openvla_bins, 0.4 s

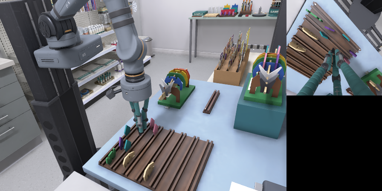R -7 117 741, 9 87 49, -81 -22 55, 11. Base. Camera 1342, -9 -86 -49

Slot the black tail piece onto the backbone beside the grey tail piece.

137 96 135 123 85 104 1 128 128 128
